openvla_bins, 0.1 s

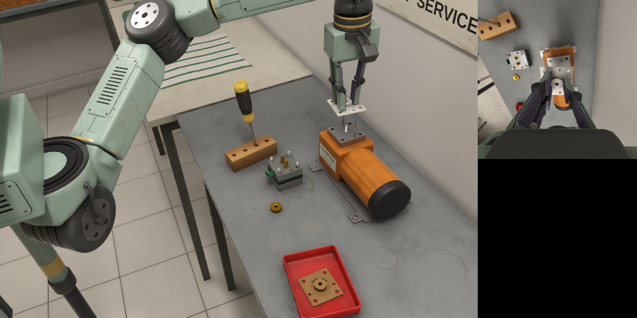R 212 -122 834, 11 76 64, 97 -21 9, 20. Base. Camera 665, -11 -76 -64

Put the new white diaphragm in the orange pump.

129 130 132 128 123 124 33 128 128 128
